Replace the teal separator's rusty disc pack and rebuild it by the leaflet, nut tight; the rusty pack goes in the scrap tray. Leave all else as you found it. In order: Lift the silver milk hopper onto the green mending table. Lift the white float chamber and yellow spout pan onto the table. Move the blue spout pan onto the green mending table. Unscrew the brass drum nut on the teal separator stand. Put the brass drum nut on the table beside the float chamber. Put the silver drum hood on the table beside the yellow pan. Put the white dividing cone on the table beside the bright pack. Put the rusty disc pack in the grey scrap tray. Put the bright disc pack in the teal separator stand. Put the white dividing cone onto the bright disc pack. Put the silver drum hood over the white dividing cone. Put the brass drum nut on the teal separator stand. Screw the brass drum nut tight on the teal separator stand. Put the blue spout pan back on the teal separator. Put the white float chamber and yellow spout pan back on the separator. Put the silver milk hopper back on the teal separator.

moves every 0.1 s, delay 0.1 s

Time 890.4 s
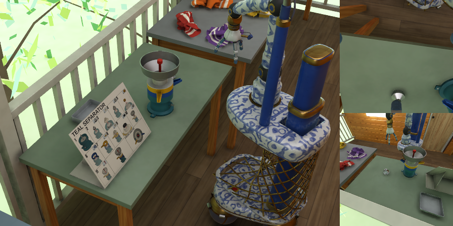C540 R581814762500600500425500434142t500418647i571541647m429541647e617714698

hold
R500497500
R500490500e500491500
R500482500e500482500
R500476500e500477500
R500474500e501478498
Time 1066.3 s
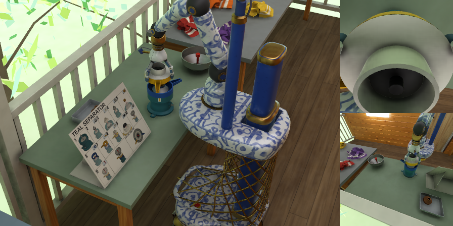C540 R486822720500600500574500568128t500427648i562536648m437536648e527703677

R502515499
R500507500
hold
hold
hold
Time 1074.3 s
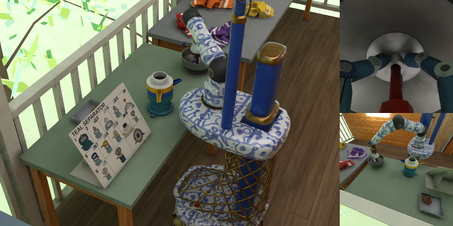C540 R542867813500600500574500567021t500481647i515509647m484509647e526755749

Rt500521488i475485482m527484481
hold
R500497500t500520489
R500488499i476486483m524486483
R499478497
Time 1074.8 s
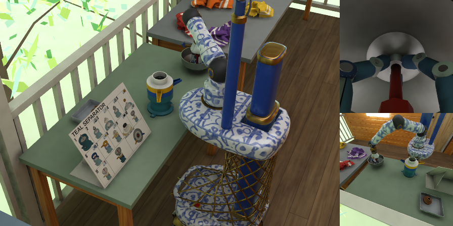C540 R542866813500600500574500567017t500483646i514508645m486508645e526754748

R494469489
R489462480t500523487i473485480m527484480
R484461471t500525484i470483476m530483476
R481464465t500528482i467481472m533481472
R478466462499501500500
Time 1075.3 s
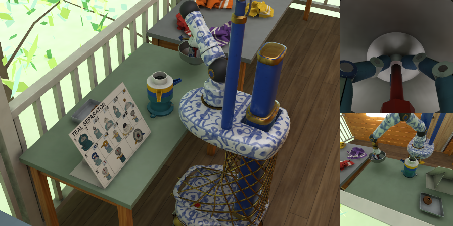C540 R535848802500600501574499567016t500484645i514508645m486508645e521736736

R478468461
R477470460
R478472460499500500500
R477473459
R477474458e498476459
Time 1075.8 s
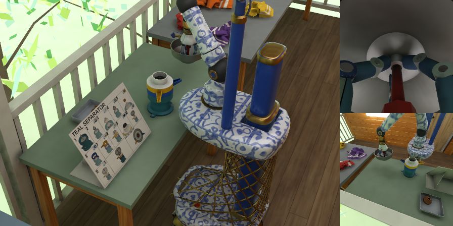C540 R523832782500600501574499567016t500484645i514508645m486507645e518719715

R476474457t500526483i468479472m534483472e501478458
R475475457498500500500
R476476458
R476478458
R475478456
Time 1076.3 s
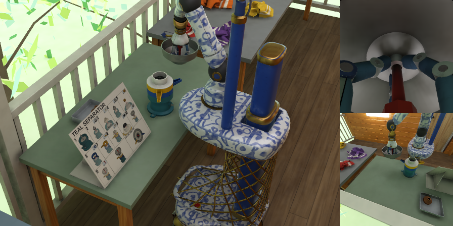C540 R510819760500600501574499567016t500484645i514508645m486507645e522708694

R475479456
R475480456
R475482456m534484473
R475484455498500500500
R475487456
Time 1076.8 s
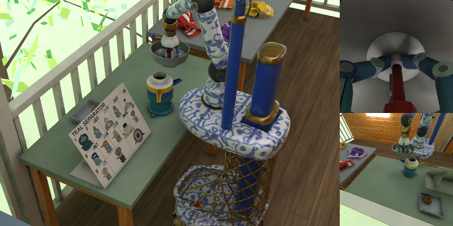C540 R496809736500600501574499567016t500484645i514508645m486507645e536701680

R477493459
R479499463
R485505474
R492510486
R497508495
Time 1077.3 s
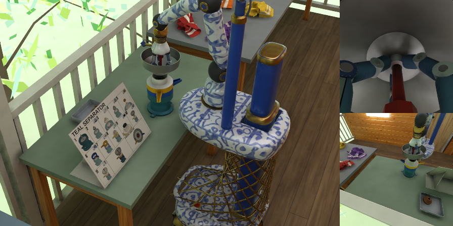C540 R487810720500600500574500567016t500484645i514508645m487507645e538700677

hold
hold
hold
hold
R501504500
R501509499m534485472
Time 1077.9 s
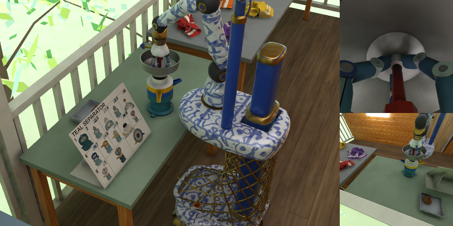C540 R487811720500600500574500567016t500484645i514508645m487507645e537700677

R500511499
R500509500
R501505500
R500501500
Ri466481472m532483474
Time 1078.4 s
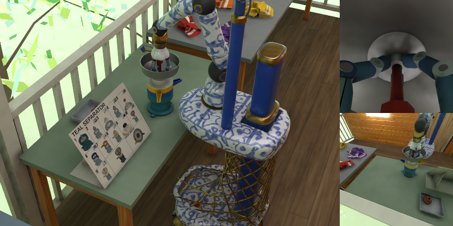C540 R487816719500600500574500567016t500484645i515507645m488508645e534701677

hold
R500501500t500520489i472485481m526487482
R500500500t500507497i490494495m510495495
Rt500499500i500500501m500501500
Rt500499500i501500500m499501500
R500500500t500499500i501500500m499501500
Rt500498499i501501499m499501499
R500497500t500494500i505503500m494503500
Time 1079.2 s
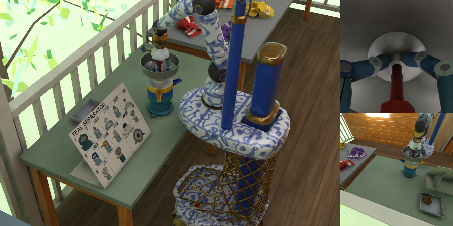C540 R487816719500600500574500567022t500481645i518508646m485510645e534701677

R500488500t500485501i511508500m486507501
R501478500i511508500m486507501
R501468500m490505501
R500460500
R501457500
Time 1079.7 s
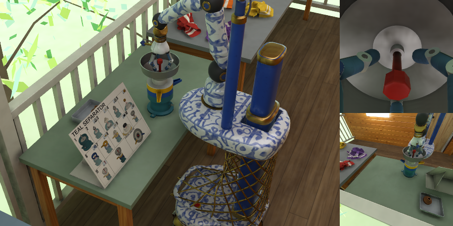C540 R487802719499600500574500567051t500467646i529517646m471517646e545699679

R502456502
R507459509
R513464518e520500509
R521474527e515501508
R525483532e509501505
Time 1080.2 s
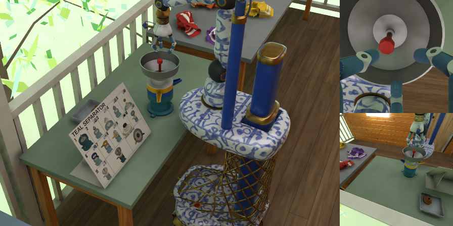C540 R492782726499600500574500567052t500466646i530517646m471517646e559698683

R521491528e503501502
R514496519e500500501
R507499510e498500500
Re498500500
hold
